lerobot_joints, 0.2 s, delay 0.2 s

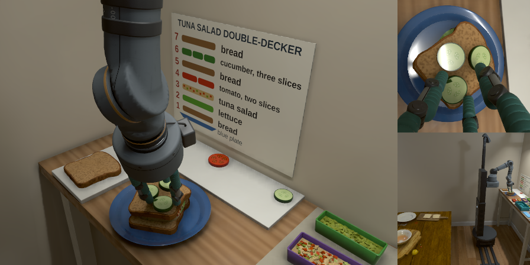R joints -71 74 53 132 -26 -37 91, 479 222 81, 36 29 -89, 68 57 46, 45. Torso joints 917. Camera 153 -199 507, 62 62 -49, 71 -70 1
{"j1.pos": -71.1, "j2.pos": 73.5, "j3.pos": 53.0, "j4.pos": 132.5, "j5.pos": -25.8, "j6.pos": -36.5, "j7.pos": 91.4, "grip.pos": 35, "t1.pos": 916.8}

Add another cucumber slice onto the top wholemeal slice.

{"j1.pos": -71.0, "j2.pos": 73.2, "j3.pos": 53.5, "j4.pos": 132.0, "j5.pos": -25.7, "j6.pos": -36.5, "j7.pos": 91.5, "grip.pos": 43, "t1.pos": 916.9}
